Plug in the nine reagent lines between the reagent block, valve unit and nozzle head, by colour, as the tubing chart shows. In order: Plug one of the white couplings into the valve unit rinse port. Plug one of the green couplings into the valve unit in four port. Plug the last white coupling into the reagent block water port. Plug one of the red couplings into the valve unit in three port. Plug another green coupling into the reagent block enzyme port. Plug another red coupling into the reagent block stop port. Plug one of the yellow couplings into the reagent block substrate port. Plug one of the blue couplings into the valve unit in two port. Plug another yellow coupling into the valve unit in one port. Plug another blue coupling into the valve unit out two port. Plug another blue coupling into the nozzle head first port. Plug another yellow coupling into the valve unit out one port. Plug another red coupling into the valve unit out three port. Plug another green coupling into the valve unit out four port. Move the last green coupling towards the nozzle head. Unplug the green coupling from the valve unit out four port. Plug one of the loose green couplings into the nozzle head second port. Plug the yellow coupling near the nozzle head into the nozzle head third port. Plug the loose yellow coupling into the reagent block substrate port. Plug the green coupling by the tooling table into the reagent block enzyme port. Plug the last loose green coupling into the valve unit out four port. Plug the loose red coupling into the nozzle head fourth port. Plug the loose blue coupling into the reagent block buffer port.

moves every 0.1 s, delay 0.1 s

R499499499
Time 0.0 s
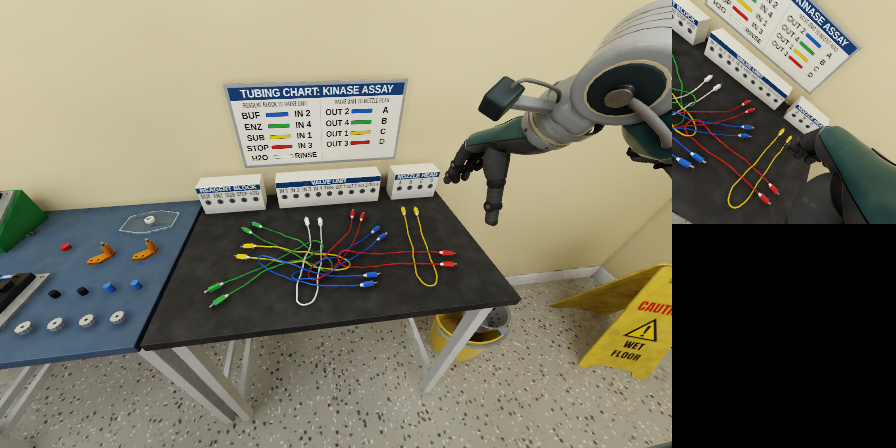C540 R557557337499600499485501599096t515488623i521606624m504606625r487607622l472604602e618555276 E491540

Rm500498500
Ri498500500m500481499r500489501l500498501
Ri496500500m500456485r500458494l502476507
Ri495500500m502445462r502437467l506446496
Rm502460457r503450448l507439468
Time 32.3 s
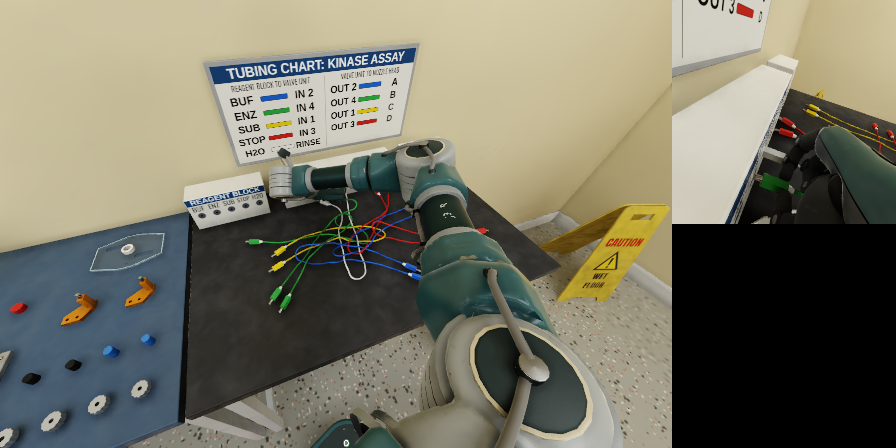C546 R501625402514590542594474524001t516535606i520558608m507545563r490543555l478542551e541563343 E459546

R496496503495503498500t505521486i503480486
R496496505495504499500
R495496508497505500500
R495497509499505500500
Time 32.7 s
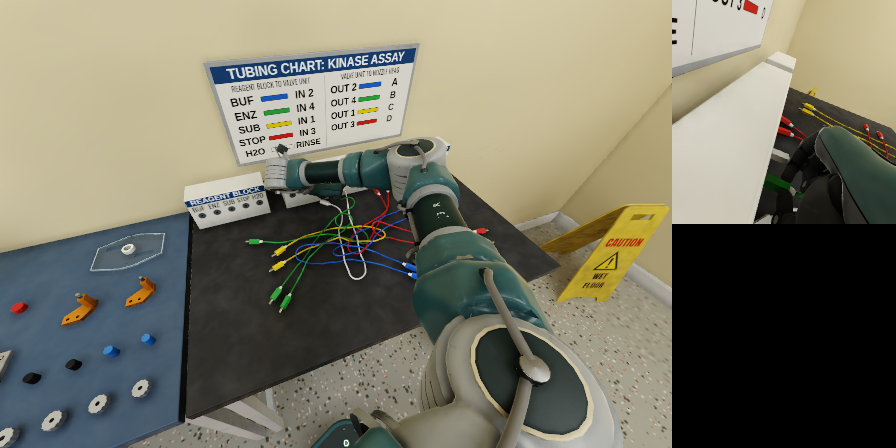C546 R499624403518592535594474521001t515536606i518558609m507545563r490543555l478542551e536563344 E459546

R495498510501504500500
R495499510501503500500
R496499508
R496498505
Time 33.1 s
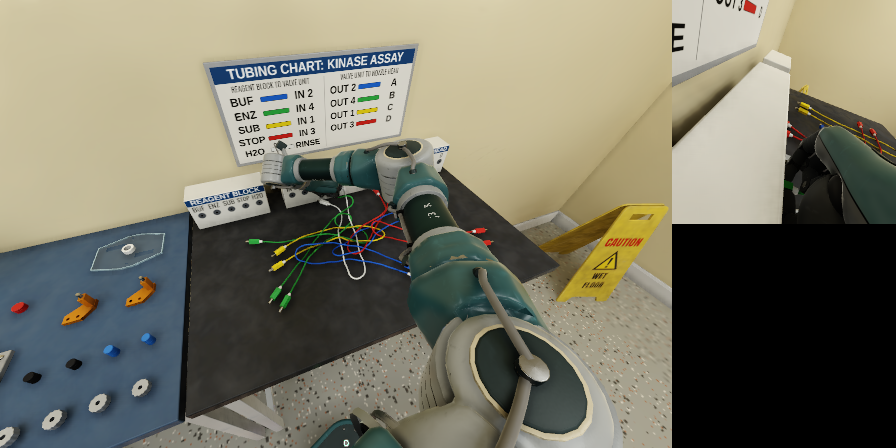C546 R498624405520592534595473517000t512537605i518558609m507545563r490543555l478542551e532564344 E459546

R495499505
hold
hold
R496499501t504511494i502488493
R497499499t500499500i500499500
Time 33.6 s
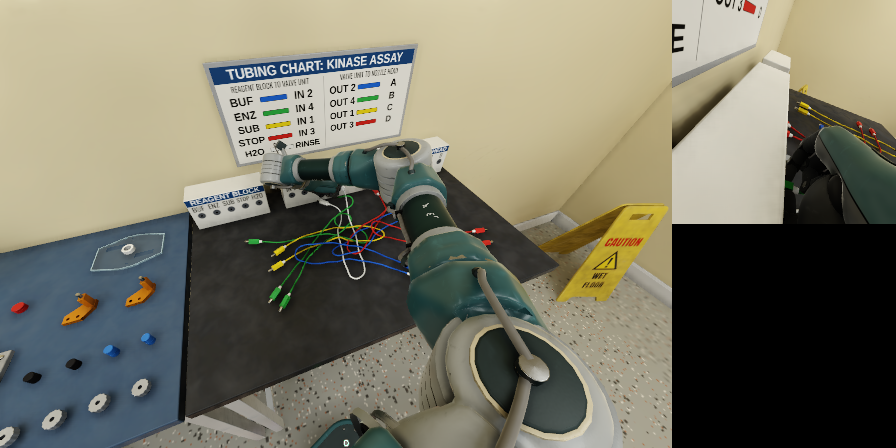C546 R498624405520592534595473517000t512537605i518559609m507545563r490543555l478542551e532564344 E459546

R498499498i500501500
Rt500498500i500501500
Rt500497500i500501499
Rt500496500i500501499
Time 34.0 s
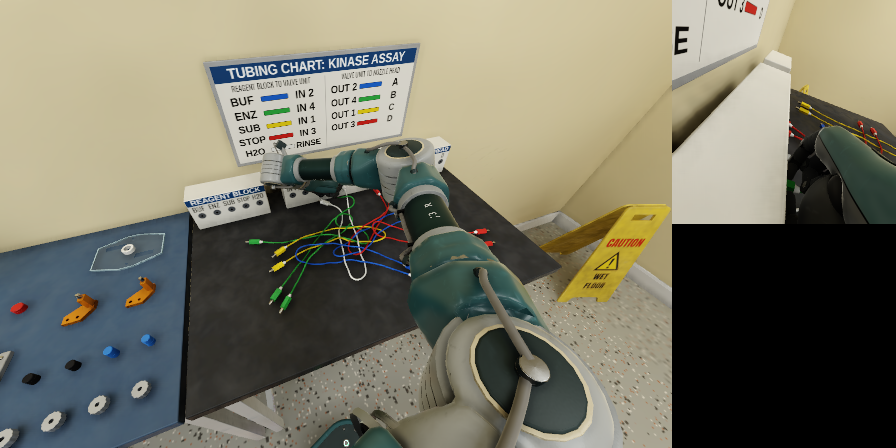C546 R498624404520592534595474517003t512535605i518562610m507545563r490543555l478542551e533564343 E459546

R499499498t502494502i500504499m500499504r500498504l500499503
R499497497t504496501i500504498m500499506r500499503
R499492494m500500506r500498507l501498506e499493501
R499486490t503499500i500500499m500500506r500499504l500499503e502487501
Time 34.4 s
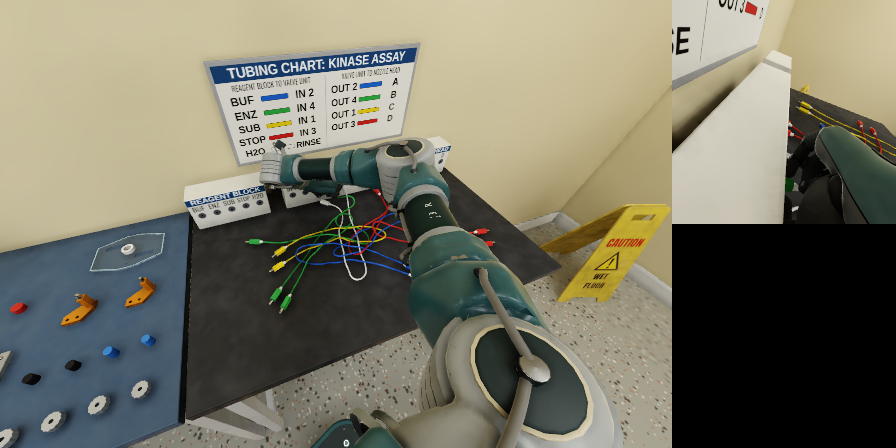C546 R498623403519592534595474517010t516530606i518566607m507544568r490541560l478540554e533562343 E459546

R500479483499497501500i500499500m500499505l500500503e510478501
R502476477496491501500m500499504r500500502l500500502
R505479476491481501500e532472496
R507486479487471500500i500499500r500500502e541475493
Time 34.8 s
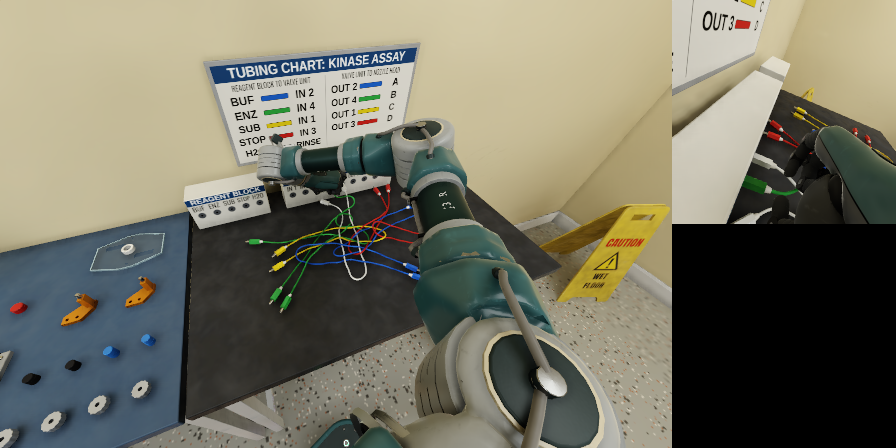C546 R498614395513594531592477532010t517529606i518565607m507543574r490541564l478540558e542553343 E459546

R507489480485466499500r500500502l501500501
R507491480484464497500
R506491480484464495500
R505493480485463493500r500500501l500499501
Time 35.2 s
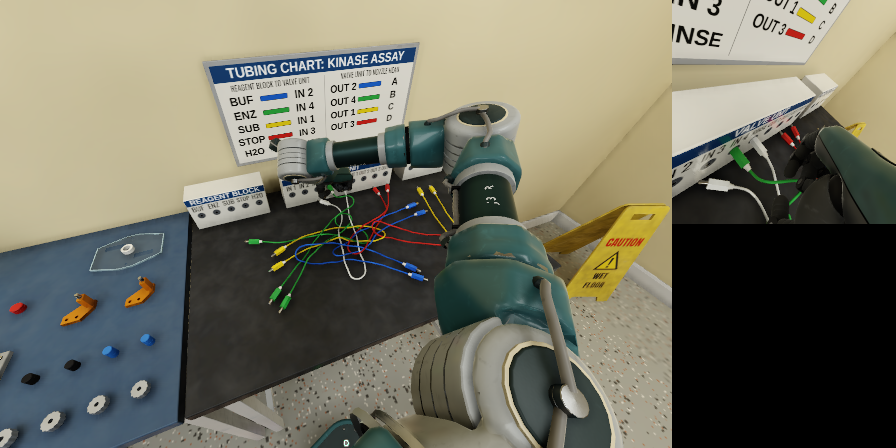C546 R501610387505599513562487577010t517529606i518565607m507543574r490540565l479540559e560547338 E459546

R505494480487463491500
R506495480489463489500
R506497481490464488500
R505498483492467488500
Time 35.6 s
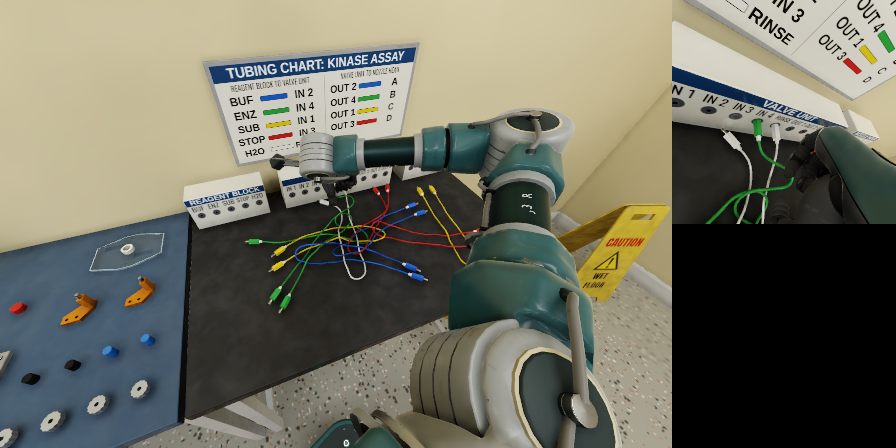C546 R503609379517599501511497599009t517529606i518565607m507543574r490540566l479539560e572548333 E459546

R503499486495474490500
R502499490497482493500
R501499494499491497500
R500499497500497499500
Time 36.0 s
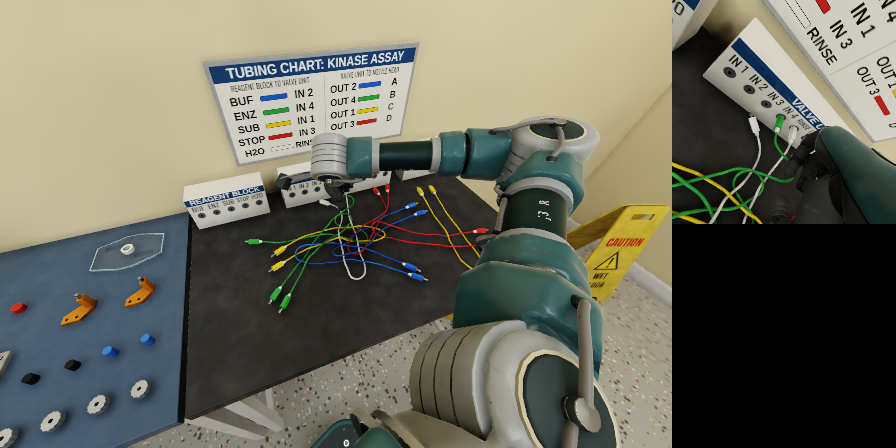C546 R505608375527596502483503599009t517529606i518565607m507543574r490540566l479539560e577549330 E459546

hold
hold
Rt504502501i499503503m500500501
Rt525514502i498522509m499500514r500499505l500500501
Rt542531495i500545509m497529546r498509534l500500514
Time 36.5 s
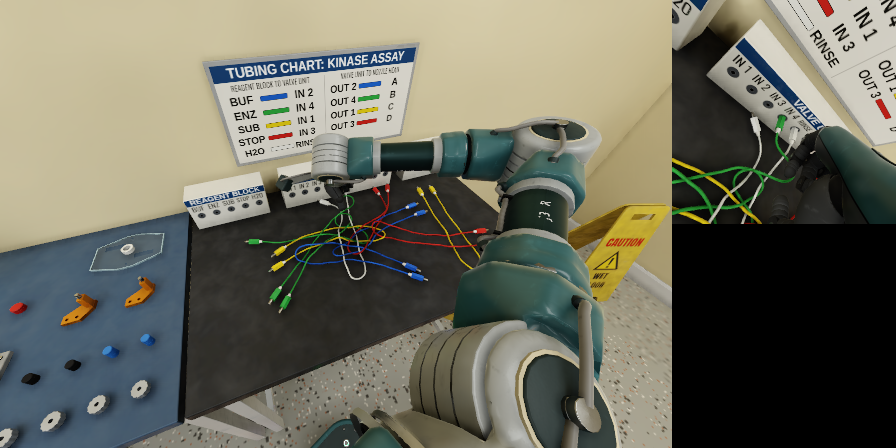C546 R505608375527596502483503598009t520531607i517567610m507543575r490540566l479539560e577549330 E459546

Rt542547482i504564492m497582544r494551553l493523540
Rt521554470i510553481m499601513r493595530l481566536
Rt497547469i508527485m501575485r495588500l481579509
Rt491527480i506509492l488554489
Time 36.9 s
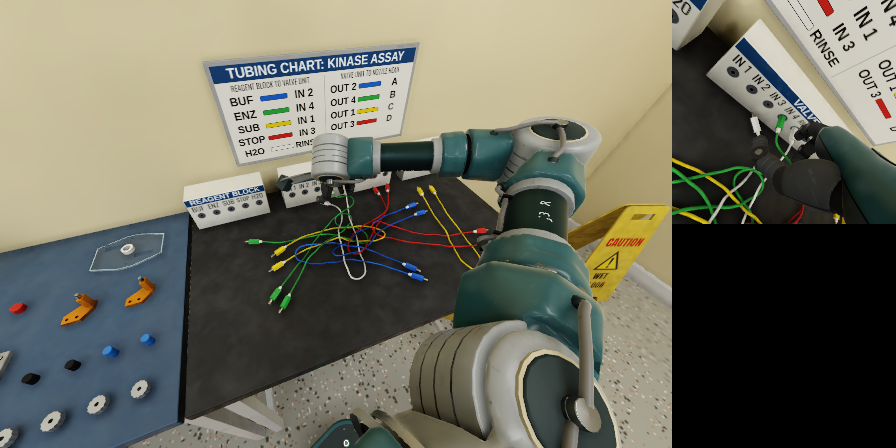C546 R505608375527596502483503598035t569585587i523636604m504632618r483612619l466582606e576549330 E459546

Rt495509492i503501499m500506495
Rt497497506i502493506m500476514r500493505l500501499
Rt493488515i502484514m500420512r503446517l503477512
Rt484482518i502480515m501398472r506406490l512436505
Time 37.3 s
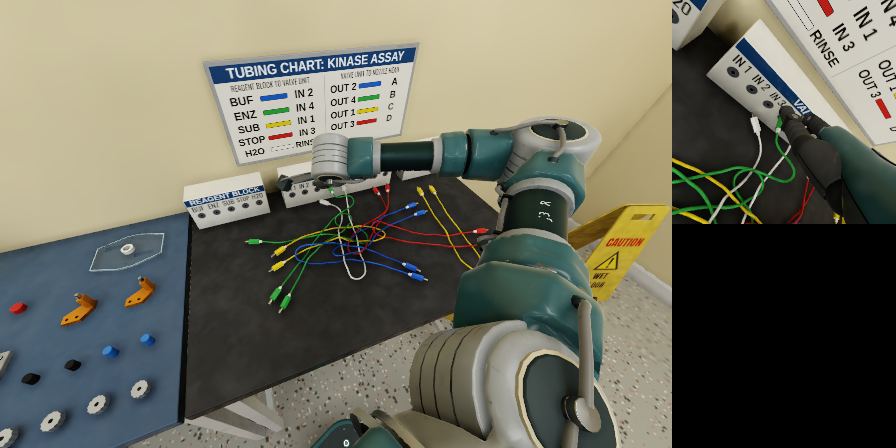C546 R505608375527596502483503598018t559600577i527635604m504631619r483632609l460615592e576549330 E459546

Rt476481514i502479513m501425444r506415449l517425473
Rt481488509r504456443l513449454
Rt489497500r501492467l507485460
Rt497498500i500497502m500500493l502500483
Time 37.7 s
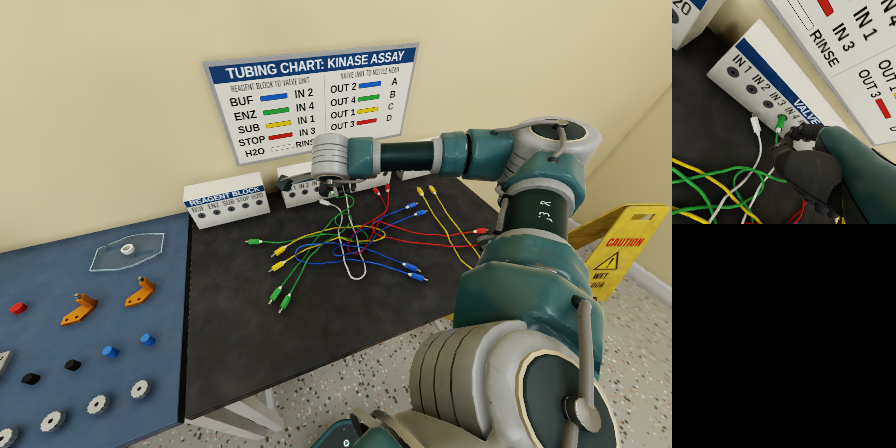C546 R505608375527596502483503598000t535580596i529612620m505539571r490536567l477536565e577549330 E459546

Rt500498500m500501495r500501495l501501494
R498501504t500497501m500501495r500502496
R494504514t500498500
R490507523t499499500
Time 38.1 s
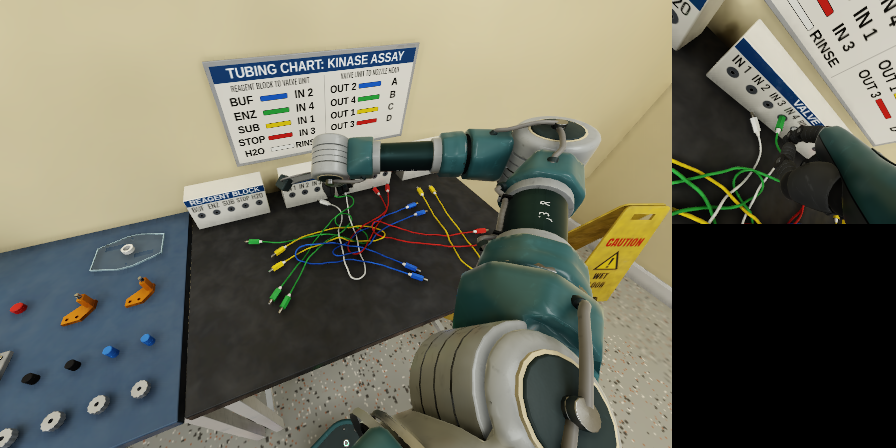C546 R504609376527596502483503598000t533579595i529610621m505540564r490537560l478537554e575549332 E459546

R488508527
R489512525500500500500
R492517520
R496523513
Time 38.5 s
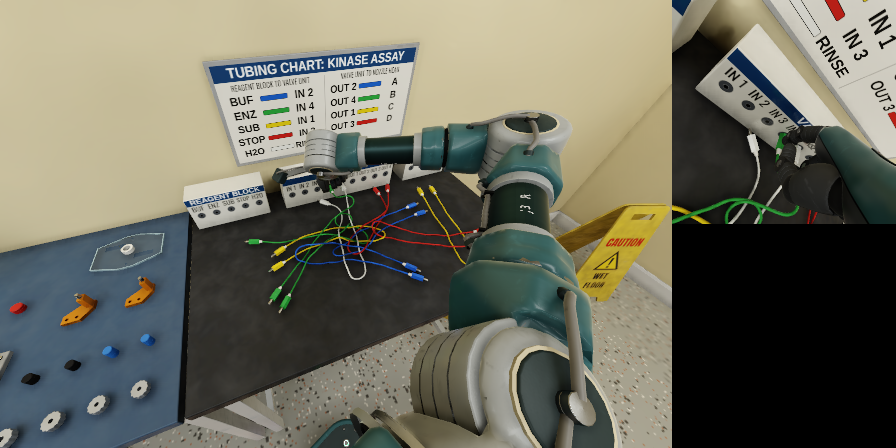C546 R500614387528596501483504598000t533578595i529610621m505540564r490538559l478537554e567549335 E459546

R500527506
R504527501
R506522500
R505513500
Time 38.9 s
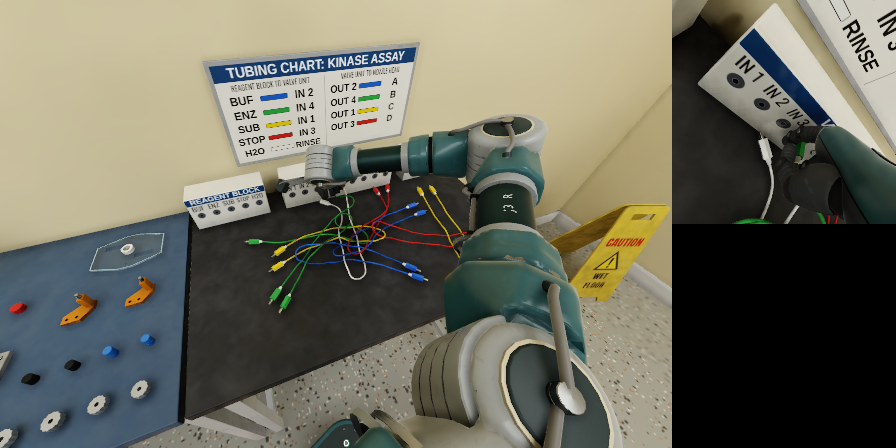C546 R500625391528596502483503598000t533578595i529610621m505540564r490538559l478537554e566552336 E459546

R502505499
hold
hold
Rm500501501
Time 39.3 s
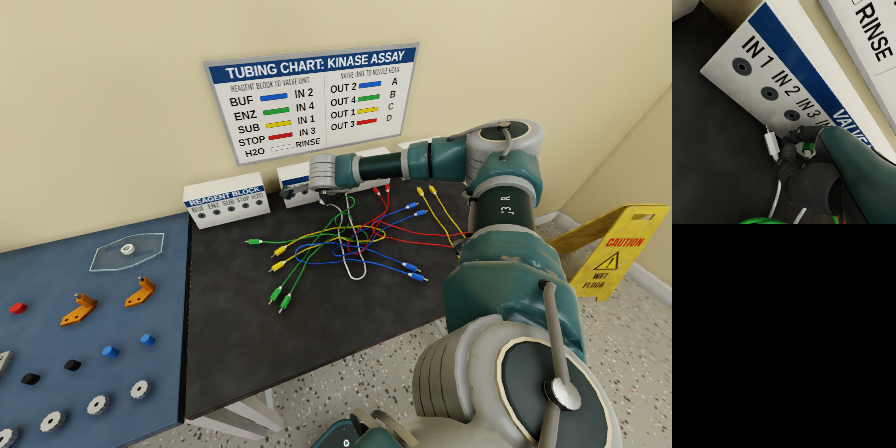C546 R501628391528596502483503598000t533578595i529610621m505540564r490538559l478537554e566552336 E459546

R501500499
R501502499
R501505499
R500505499e497497501
R501505499e498499501
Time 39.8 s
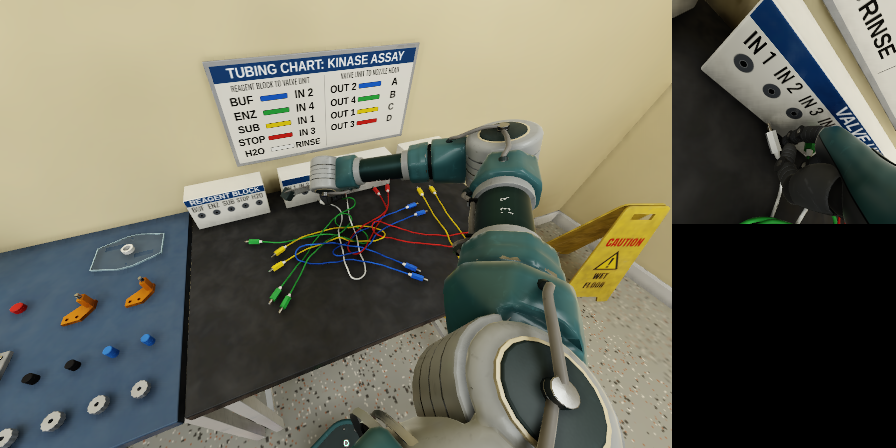C546 R501629391527596502483503598000t533578595i529610621m505541564r490538559l478537554e565552337 E459546

R501505499e500500500
R502507499m500500499e501504500
R501505499e500503500
R500499499500500500500e500500500
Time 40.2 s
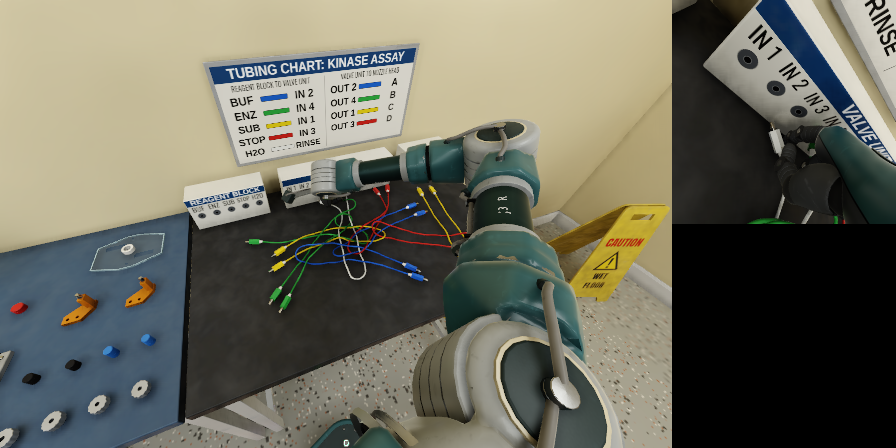C546 R502631391527596503483502598000t533578595i529610621m505541564r490538559l478537554e565553337 E459546

R500497498e500500500
Re500500500
Rm501500500
hold
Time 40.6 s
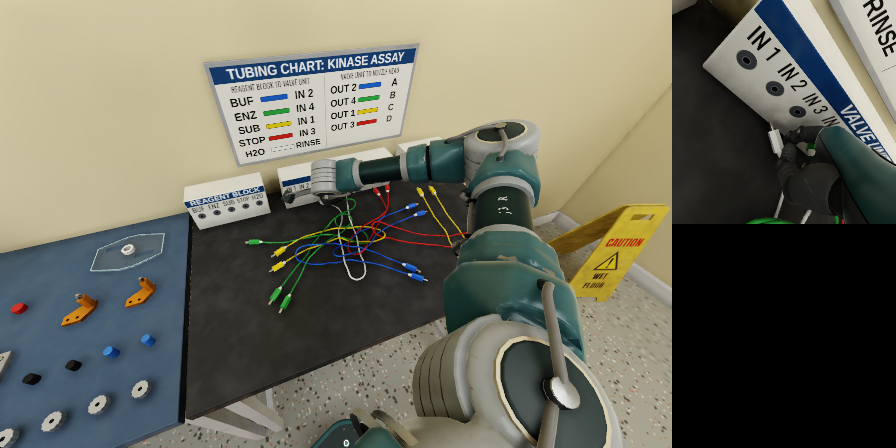C546 R502631391527596503483502598000t533578595i529610621m506541563r490538559l478537554e565553337 E459546

Rm500499500
hold
R497500495499500500500
R493500489
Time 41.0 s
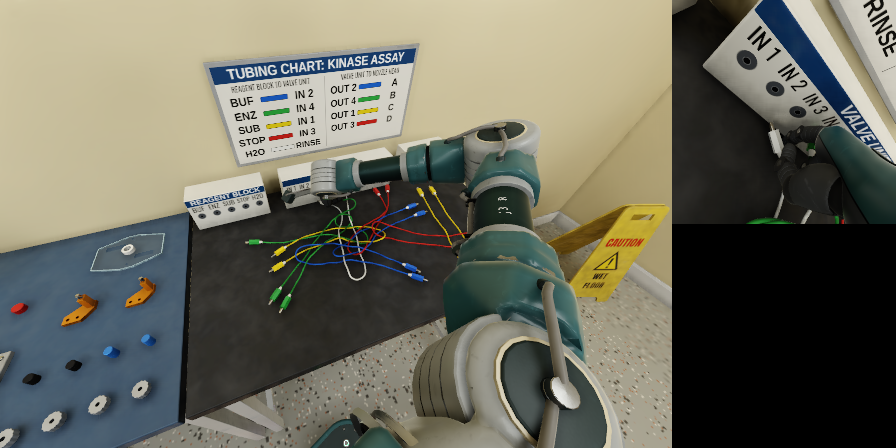C546 R501631391527596502483503598000t533578595i529610621m506540564r490538559l478537554e565553337 E459546

R489499485499500500500
R488498484
R489499484m500501500
R490499484
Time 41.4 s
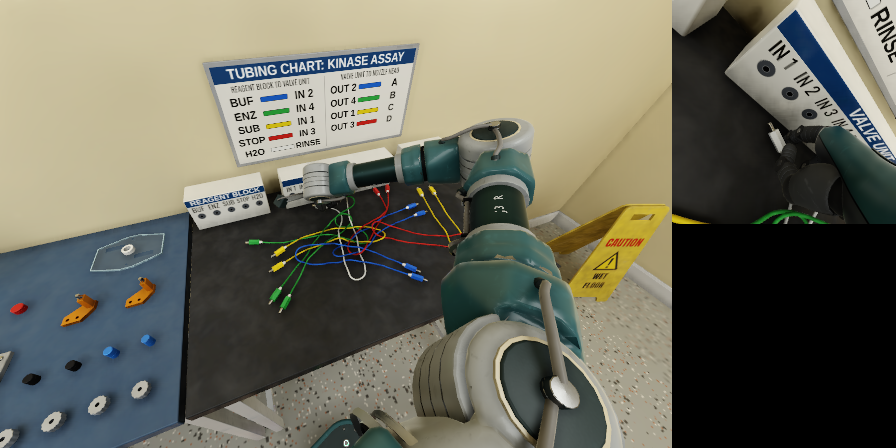C546 R497631385527596501483504598000t533578595i529611621m506540563r490538559l478537554e563553338 E459546

R491499484
R492499483
R494499482
R496500481
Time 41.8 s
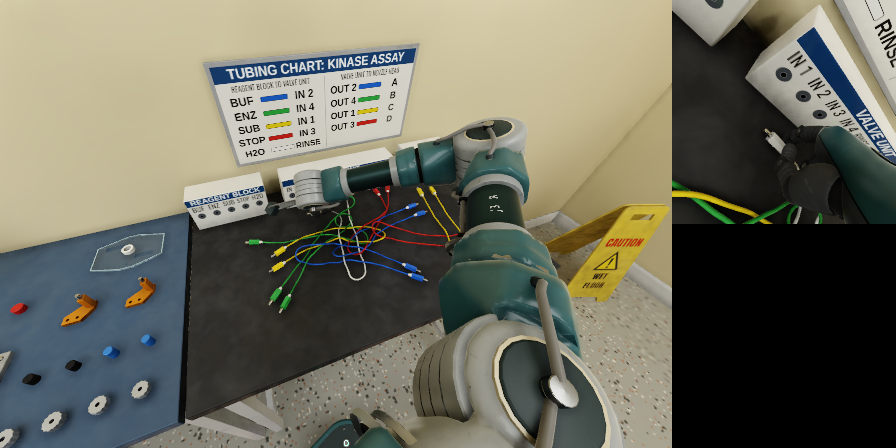C546 R493631378527596501483504598000t533578595i529611621m506541564r490538559l478537554e561553338 E459546

R497500481
R499499481
R500499481499499500500
R501499482
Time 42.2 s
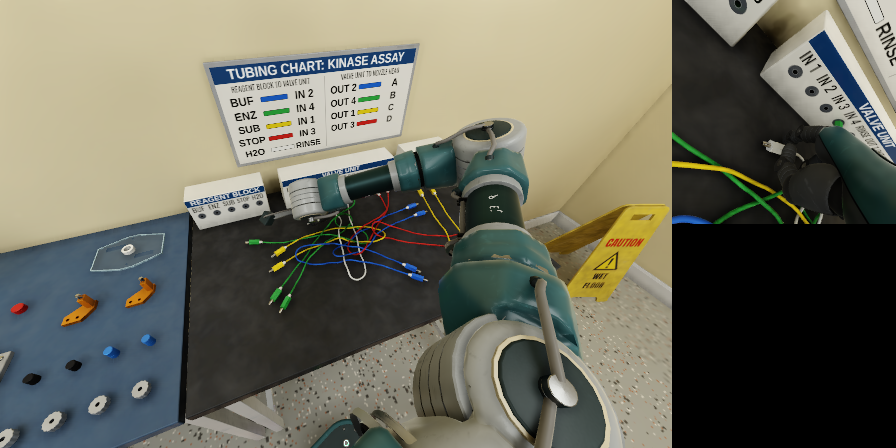C546 R493631370527596501482504598000t533578595i529611621m506541564r490538559l478537554e562553338 E459546

R500500488500500500500
R500500494
hold
hold
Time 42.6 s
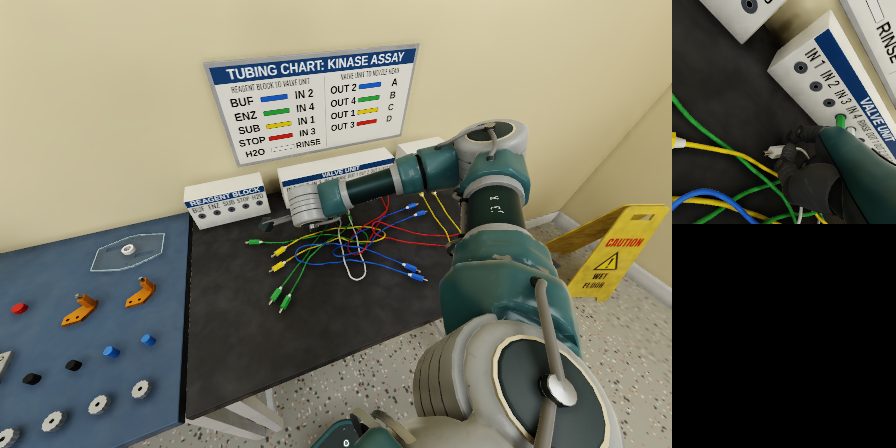C546 R493631367527596501482504598000t533578595i529611621m506541564r490538559l478537554e562553338 E459546

R501487501500503501500
R504473503500506502500e509489496
R513462503500514504500
R524460505501522505500
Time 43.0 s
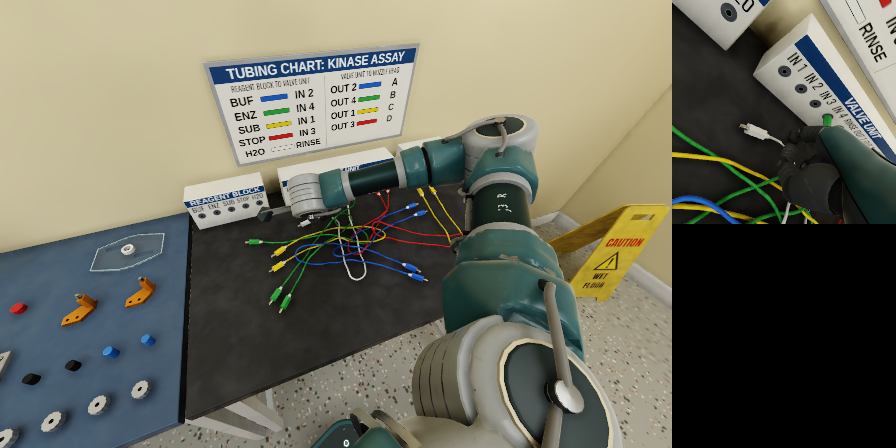C546 R495621369524597498492504600000t533578595i529610621m506541564r490538559l478537554e566550336 E459546

R534470514502527506500
R540483524502528506500
R542496532502526505500
R542504535503524504500
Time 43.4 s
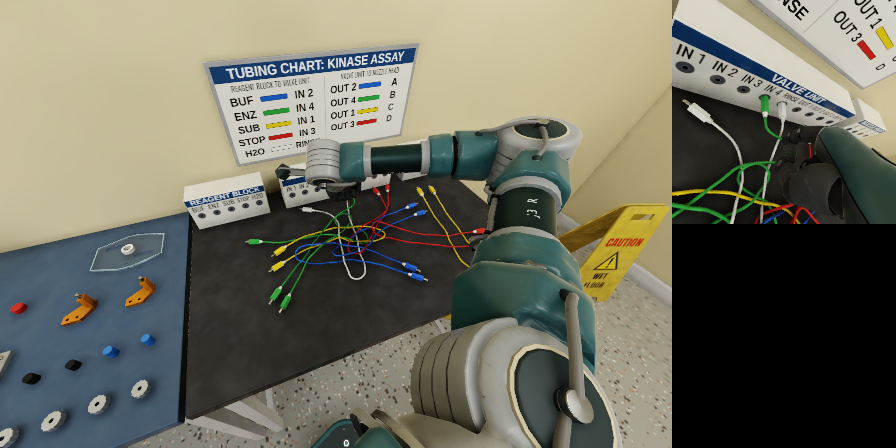C546 R511613378513599493531502595000t532578595i529610621m506541564r490538559l478537554e575550332 E459546

R541507536503523504500
R540508536503522504500
R534512533503518503500
R527517528503513502500e496501502
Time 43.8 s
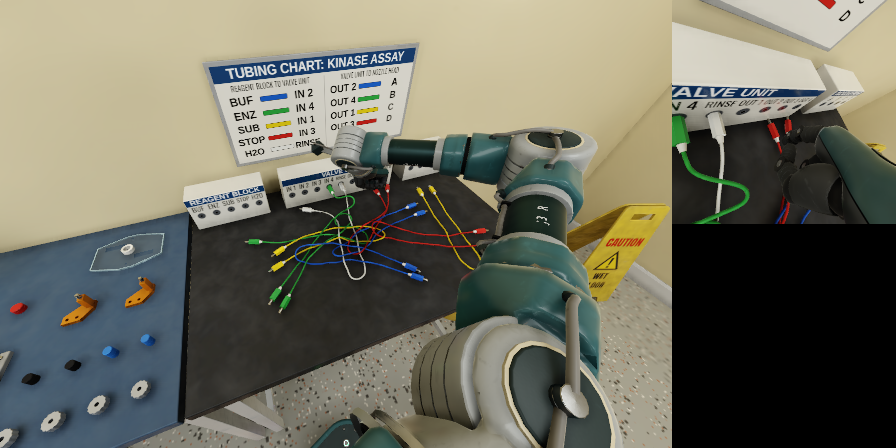C546 R527617394506600494559502581000t532578595i529610621m506541564r490538559l478537554e578553330 E459546

R517521522502507501500
R510521517
R506521512
R505517510
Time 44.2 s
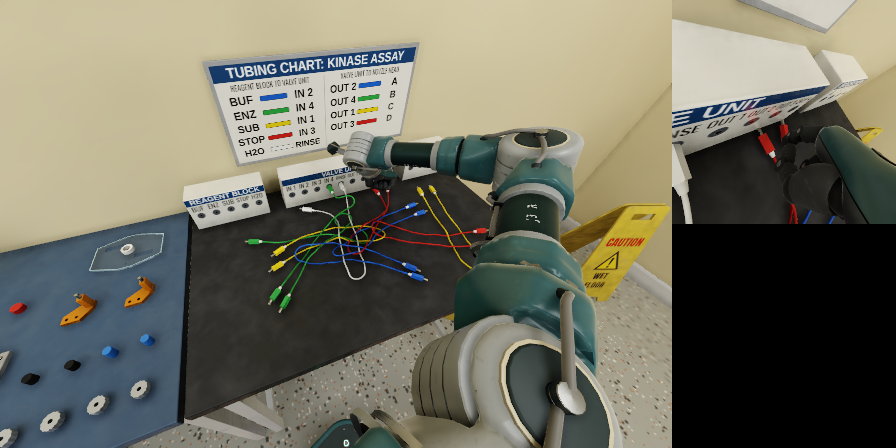C546 R533626402504600495564501577000t532578595i529610621m506541564r490538559l478537554e575553332 E459546

R503510506
R501503501
hold
hold
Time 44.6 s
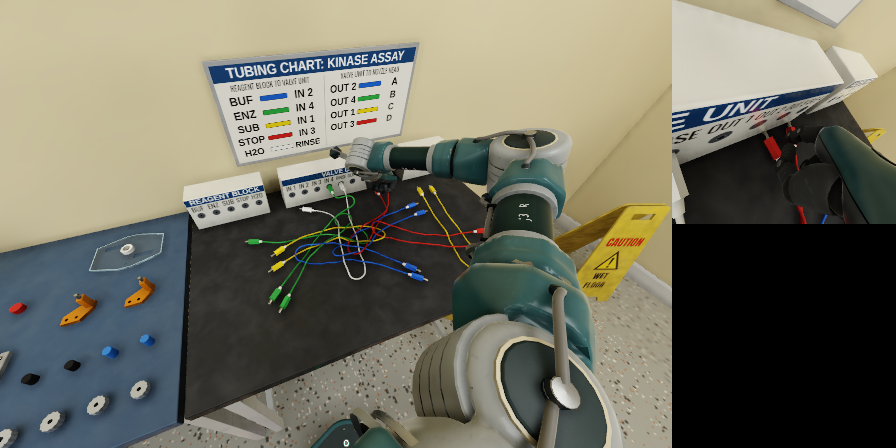C546 R533629404504600495564501577000t532578595i529610621m506541564r490538559l478537554e574554332 E459546

R499500498
R499503498
R499505498500500499500
R500505499
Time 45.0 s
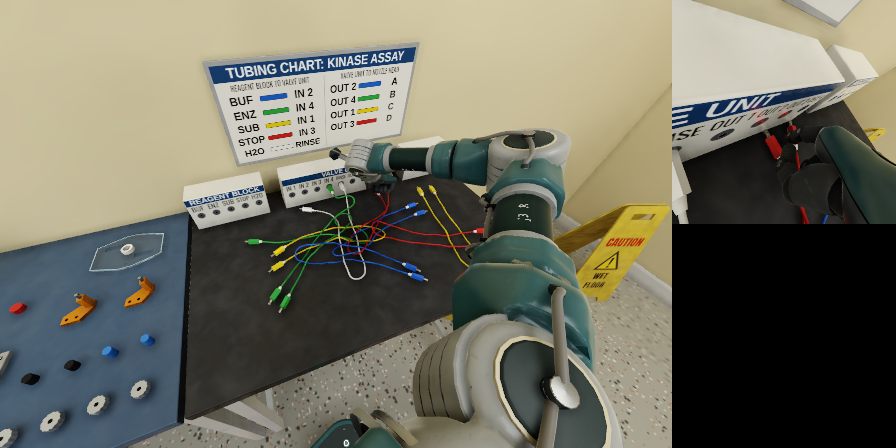C546 R533630404505600495564501577000t532578595i529610621m506541564r490538559l478537554e573554333 E459546

R500505498
R500505498501501499500
R500503498
R500501499500500500500
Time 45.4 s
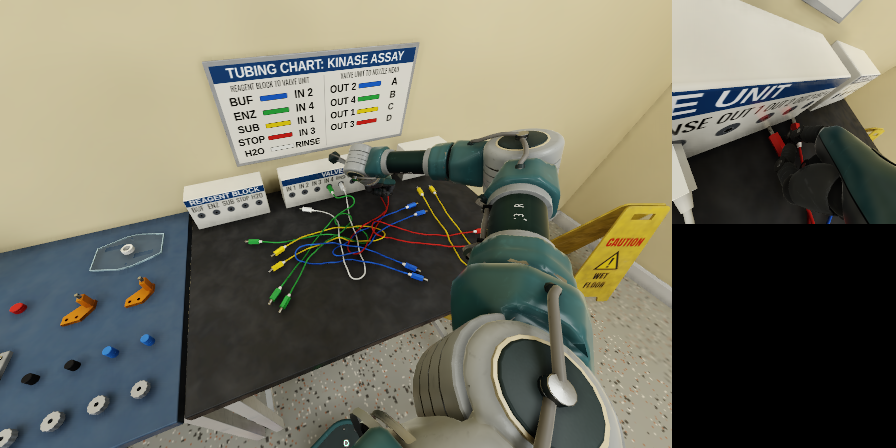C546 R533632404506600496564499577000t532578595i529611621m506541564r490538559l478537554e572555333 E459546

Ri499499500
hold
Ri500498501
R506500499i500498501
R514500499
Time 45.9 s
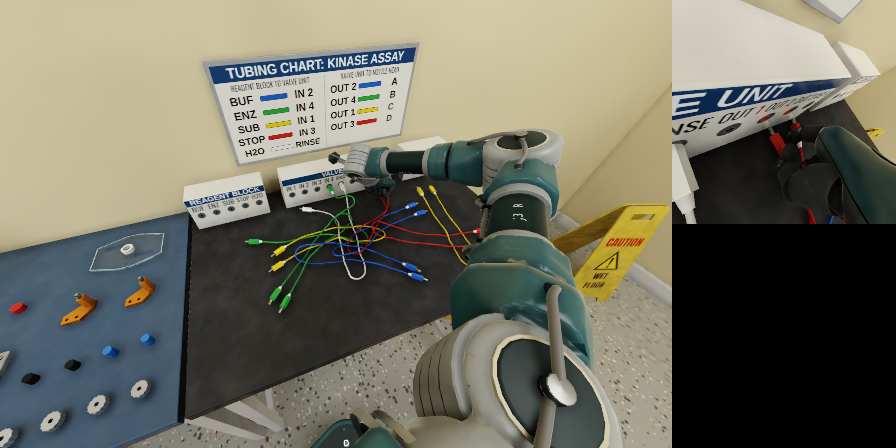C546 R533632404506600496564499577000t532578595i529611621m506541564r490538559l478537554e573555333 E459546

R521499499i499498500
R523499498
R522499495
R520499492i499499501
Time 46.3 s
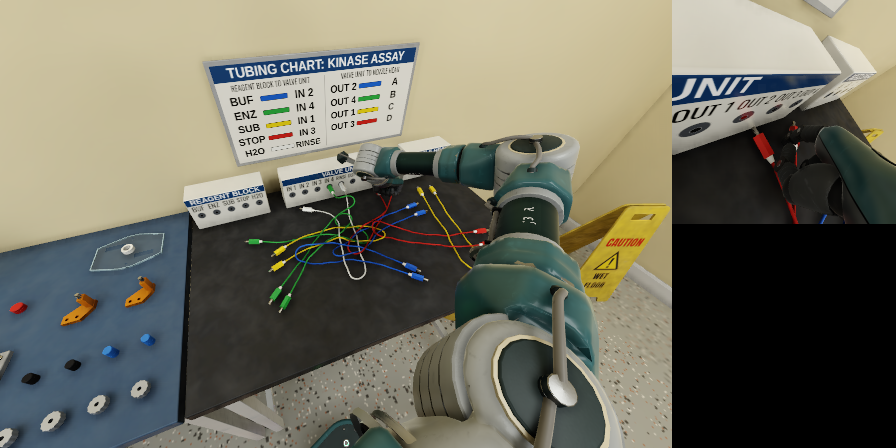C546 R541632404506600496564499577000t532578595i529609621m506541564r490538559l478537554e579555329 E459546

R518499490i499500501
R517499489i499499501
R505499492i499500500
R488499497
